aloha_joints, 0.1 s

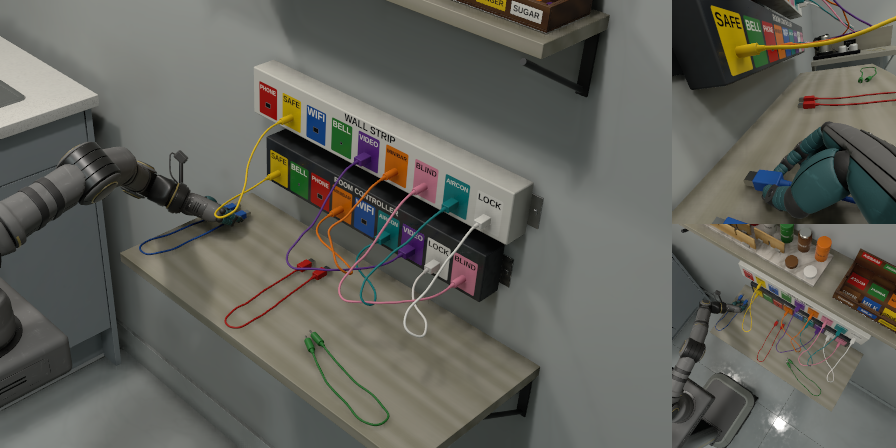R joints -2 76 37 65 67 -75 11, 675 78 18, 82 -7 -57, -8 -100 0, 5, tips 13 27 104, 13 51 105, 5 38 54. Torso joints 573. Base. Camera -403 -1266 1139, 60 58 -55, 71 -70 3
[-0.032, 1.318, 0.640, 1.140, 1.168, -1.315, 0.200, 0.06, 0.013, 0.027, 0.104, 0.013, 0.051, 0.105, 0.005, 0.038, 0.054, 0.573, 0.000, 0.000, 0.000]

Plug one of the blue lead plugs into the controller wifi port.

[0.097, 1.147, 0.638, 1.486, 1.122, -1.306, 0.342, 0.00, 0.013, 0.033, 0.102, 0.014, 0.045, 0.103, 0.005, 0.038, 0.053, 0.573, 0.000, 0.000, 0.000]
